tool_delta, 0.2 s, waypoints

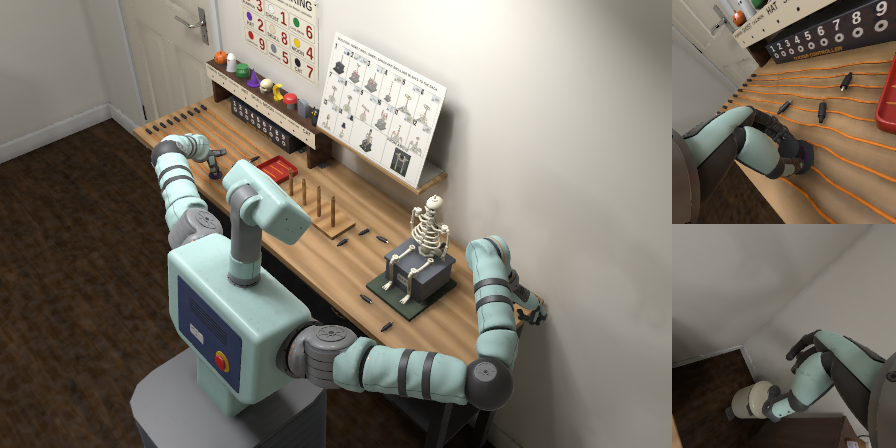R 415 1143 918, 0 100 0, 92 0 -38, 28, tips 13 11 91, 13 66 92, 5 37 62. L -396 1377 1744, 21 98 5, 23 0 -97, 24, tips 13 -19 104, 20 -56 105, 6 -55 105. Base. Camera 1409, 1 68 73, 100 -1 0

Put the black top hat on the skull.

R499501500500500500501t500500500i500500500m500500500 L515512486500500500486t501492499i499504499m500504499 B500500500
